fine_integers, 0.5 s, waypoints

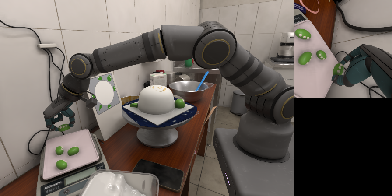R 673 114 937, 16 -33 -93, 81 59 -7, 17, tips 13 18 104, 13 59 105, 5 36 56. Base. Camera 324 469 1182, 20 -91 -35, -98 -20 -3
67274,11422,93726,12656,25270,-3239,1713,1277,1824,10417,1312,5947,10512,536,3648,5631,0,0,0

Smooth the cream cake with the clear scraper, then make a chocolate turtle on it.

53489,4125,96683,22551,19791,-6720,218,1350,2409,10325,1368,5501,10435,534,3649,5621,-11,9,2
